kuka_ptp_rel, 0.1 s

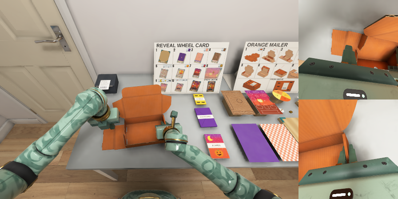R joints 16 19 -51 111 6 -81 74, 453 -76 23, 72 9 -68, 12 -99 0, 6. L joints 30 28 -36 118 93 -141 110, 408 171 79, 8 -5 -100, 12 -99 6, 0. Torso joints 311. Base. Head 0 51. Camera 152 0 592, 63 0 -78, 0 -100 0

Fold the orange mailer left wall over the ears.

R: GRIP(4.3)
L: PTP_REL {A1 -2.06, A2 2.15, A3 1.83, A4 -0.02, A5 -0.19, A6 1.11, A7 -2.71}
